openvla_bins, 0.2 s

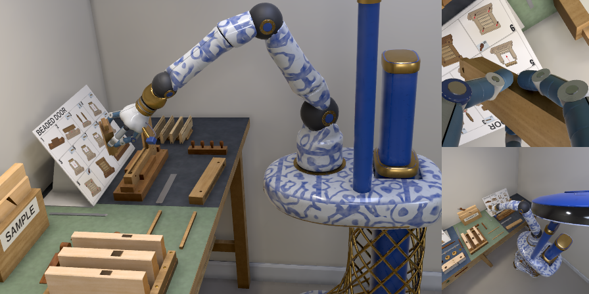R -320 -17 1668, -65 62 44, -73 -37 -58, 31, tips 0 -11 147, 8 6 147, -43 22 147. Base. Camera 908, -8 -90 -43

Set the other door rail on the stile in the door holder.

133 112 139 95 157 150 28 128 128 128 128 128 128 128 128 128 128 128 128
